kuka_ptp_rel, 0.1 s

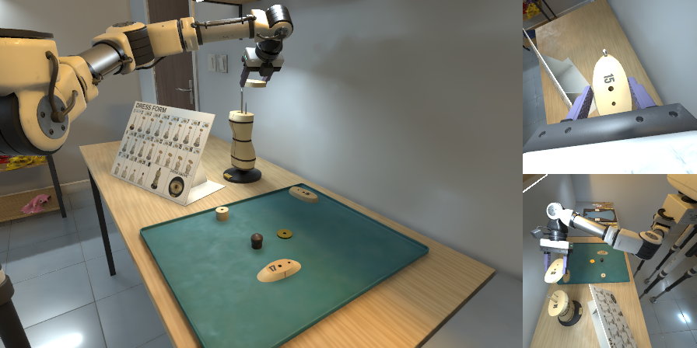R joints -55 105 85 79 -59 -106 85, 832 296 360, 13 70 -71, 98 -19 0, 63. Torso joints 680. Base. Camera 280 -532 447, 54 76 -37, 82 -57 2

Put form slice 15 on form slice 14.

PTP_REL {A1 1.51, A2 -0.09, A3 0.94, A4 -5.50, A5 0.68, A6 0.71, A7 1.14}
GRIP(59.8)
